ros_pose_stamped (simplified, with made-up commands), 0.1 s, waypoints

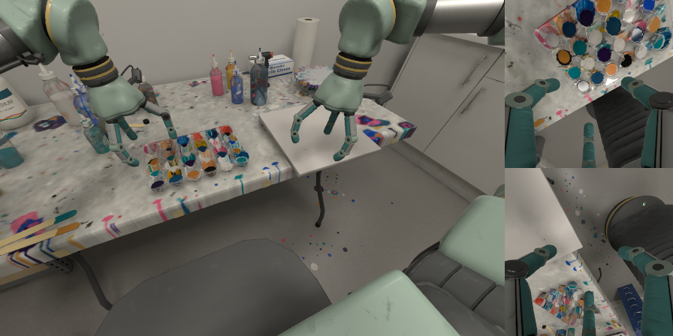R 383 -331 143, 0 12 -99, -56 82 10, 101, tips 0 -61 147, 49 29 147, -49 29 147. L 537 46 143, 0 -12 -99, 0 -99 12, 101, tips 0 62 147, 49 -28 147, -49 -28 147. Camera 99 -34 438, 64 -28 -72, -40 -92 0
right_pose: {position: {x: 0.3833, y: -0.3308, z: 0.1434}, orientation: {x: -0.295, y: 0.954, z: 0.059, w: 0.017}}
right_gripper: {position: 0.1007}
right_thumb: {thumb_x: 0.0000, thumb_y: -0.0613, thumb_z: 0.1467}
right_index: {index_x: 0.0492, index_y: 0.0285, index_z: 0.1468}
right_middle: {middle_x: -0.0491, middle_y: 0.0285, middle_z: 0.1468}
left_pose: {position: {x: 0.5368, y: 0.0459, z: 0.1427}, orientation: {x: 0.998, y: 0.000, z: 0.000, w: 0.062}}
left_gripper: {position: 0.1006}
left_thumb: {thumb_x: 0.0000, thumb_y: 0.0617, thumb_z: 0.1470}
left_index: {index_x: 0.0490, index_y: -0.0283, index_z: 0.1469}
left_middle: {middle_x: -0.0490, middle_y: -0.0283, middle_z: 0.1469}

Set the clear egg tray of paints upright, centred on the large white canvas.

right_pose: {position: {x: 0.4284, y: -0.3009, z: 0.1416}, orientation: {x: -0.575, y: 0.805, z: 0.121, w: 0.087}}
right_gripper: {position: 0.0870}
right_thumb: {thumb_x: 0.0000, thumb_y: -0.0559, thumb_z: 0.1468}
right_index: {index_x: 0.0380, index_y: 0.0215, index_z: 0.1458}
right_middle: {middle_x: -0.0380, middle_y: 0.0215, middle_z: 0.1458}
left_pose: {position: {x: 0.5395, y: 0.0658, z: 0.1386}, orientation: {x: 0.989, y: 0.000, z: 0.000, w: 0.149}}
left_gripper: {position: 0.0871}
left_thumb: {thumb_x: 0.0000, thumb_y: 0.0559, thumb_z: 0.1470}
left_index: {index_x: 0.0378, index_y: -0.0222, index_z: 0.1459}
left_middle: {middle_x: -0.0378, middle_y: -0.0222, middle_z: 0.1459}
